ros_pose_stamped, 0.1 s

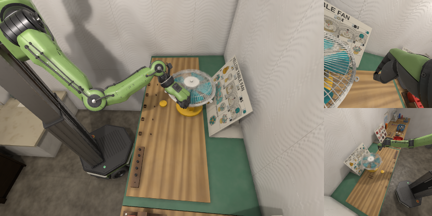R 508 -543 248, 3 -13 -99, 37 -92 13, 0, tips 15 37 125, 16 59 125, 7 45 63, -10 43 56. Base. Camera 190 -933 887, 28 54 -79, 84 -53 -7
pose: {position: {x: 0.5079, y: -0.5432, z: 0.2484}, orientation: {x: 0.979, y: 0.190, z: 0.001, w: 0.068}}
gripper: {position: 0.0000}
thumb: {thumb_x: 0.0148, thumb_y: 0.0372, thumb_z: 0.1246}
index: {index_x: 0.0157, index_y: 0.0587, index_z: 0.1255}
middle: {middle_x: 0.0067, middle_y: 0.0448, middle_z: 0.0625}
ring: {ring_x: -0.0101, ring_y: 0.0427, ring_z: 0.0558}
base: {forward: 0.0000, left: 0.0000, turn_left: 0.000}

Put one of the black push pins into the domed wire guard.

pose: {position: {x: 0.5289, y: -0.5239, z: 0.2631}, orientation: {x: 0.989, y: 0.147, z: 0.008, w: 0.024}}
thumb: {thumb_x: 0.0168, thumb_y: 0.0546, thumb_z: 0.1181}
index: {index_x: 0.0187, index_y: 0.0414, index_z: 0.1190}
middle: {middle_x: 0.0066, middle_y: 0.0442, middle_z: 0.0631}
ring: {ring_x: -0.0101, ring_y: 0.0428, ring_z: 0.0558}
